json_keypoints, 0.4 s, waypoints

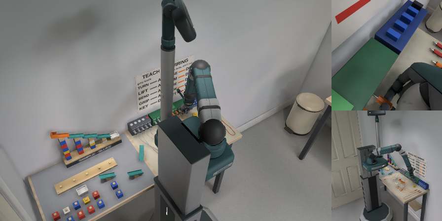R 288 510 33, -51 23 -83, 86 4 -51, 0, tips 18 36 105, 19 56 107, 6 46 63. Base. Camera -558 -559 1449, 39 58 -71, 84 -55 1
{"arm": {"points": [348.7, 483.2, 133.1, 279.1, 510.0, 38.6, 296.2, 510.8, 28.3], "thumb": [17.8, 35.9, 105.3], "index": [18.7, 55.9, 107.2], "middle": [6.3, 45.6, 62.6]}, "base": [0.0, 0.0, 0.000]}

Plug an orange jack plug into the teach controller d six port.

{"arm": {"points": [348.5, 485.4, 133.6, 278.9, 512.5, 39.1, 296.1, 513.4, 28.8], "thumb": [19.6, 49.6, 97.7], "index": [22.0, 41.9, 97.3], "middle": [6.3, 45.6, 62.5]}, "base": [0.0, 0.0, 0.001]}
